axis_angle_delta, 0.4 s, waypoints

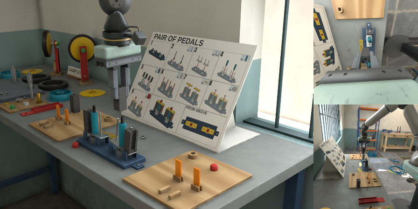R 504 -247 928, 0 0 -100, -100 -6 0, 24. Camera -54 -1015 1196, 63 71 -30, 75 -67 -1

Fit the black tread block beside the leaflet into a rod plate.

position: -1.5 0.3 -1.2; rotation: 0.02 0.03 -1.00 3.7; gripper: 0.0
